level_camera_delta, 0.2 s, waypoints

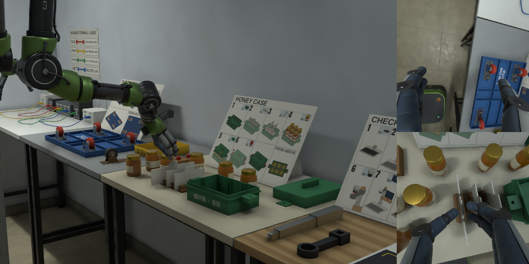R -100 400 1674, 44 88 15, 55 -13 -83, 15, tips 0 -17 145, 12 15 147, -12 15 147. L -822 259 2262, 2 97 24, 76 -17 63, 126, tips 0 75 145, 12 -74 147, -12 -74 147. Base. Camera 507, 0 19 98, 100 0 0

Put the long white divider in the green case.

R505518502501499499501t500500500i500501500m500501500 L500500500500500500500 B500500500
